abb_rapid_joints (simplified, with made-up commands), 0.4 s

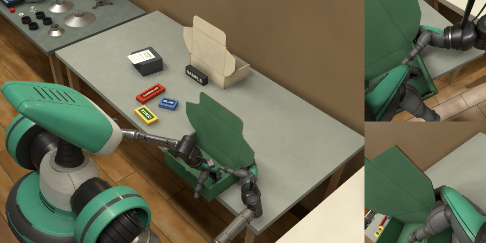R joints 35 19 -13 72 98 -49 7, 631 -89 848, -2 98 -17, 100 1 -3, 96, tips 22 -11 123, 21 105 124, 4 106 125, -13 107 121, -28 104 102. L joints 65 12 -68 93 38 -83 76, 490 -105 815, -24 -25 -94, -97 0 25, 96, tips 15 12 123, 21 -106 124, 4 -107 125, -13 -107 122, -28 -104 102. Torso joints 205. Base. Camera -233 -795 2066, 48 56 -68, 76 -65 1
T_ROB_R: MoveAbsJ [34.8,18.7,-13.3,71.6,97.7,-48.7,7.4], v10, fine, tool0;
T_ROB_R: g_MoveTo 96.0;
T_ROB_R: Set_thumb [21.9,-11.2,123.4];
T_ROB_R: Set_index [21.3,105.0,124.5];
T_ROB_R: Set_middle [3.8,106.5,125.5];
T_ROB_R: Set_ring [-12.9,107.2,121.5];
T_ROB_R: Set_little [-28.2,104.2,101.8];
T_ROB_L: MoveAbsJ [65.0,11.8,-68.0,92.8,38.5,-83.5,75.5], v10, fine, tool0;
T_ROB_L: g_MoveTo 96.0;
T_ROB_L: Set_thumb [15.5,11.9,122.7];
T_ROB_L: Set_index [20.6,-106.0,124.0];
T_ROB_L: Set_middle [4.0,-107.3,125.3];
T_ROB_L: Set_ring [-12.5,-106.9,121.6];
T_ROB_L: Set_little [-28.0,-104.3,102.1];
Set_torso [204.8];
Set_base [0.0,0.0,0.0];

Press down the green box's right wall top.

T_ROB_R: MoveAbsJ [34.2,17.3,-12.0,69.2,99.7,-49.5,2.5], v40, fine, tool0;
T_ROB_R: g_MoveTo 95.6;
T_ROB_R: Set_thumb [-5.8,-12.1,118.9];
T_ROB_R: Set_index [21.4,105.4,124.2];
T_ROB_R: Set_ring [-13.0,106.7,121.2];
T_ROB_R: Set_little [-28.0,104.8,101.3];
T_ROB_L: MoveAbsJ [64.8,11.5,-67.7,91.2,39.8,-83.3,74.9], v20, fine, tool0;
T_ROB_L: Set_thumb [14.8,12.0,123.1];
T_ROB_L: Set_index [20.7,-106.1,124.4];
T_ROB_L: Set_middle [2.8,-104.3,126.8];
T_ROB_L: Set_ring [-13.3,-106.3,121.5];
T_ROB_L: Set_little [-27.8,-104.5,101.6];
Set_torso [203.5];
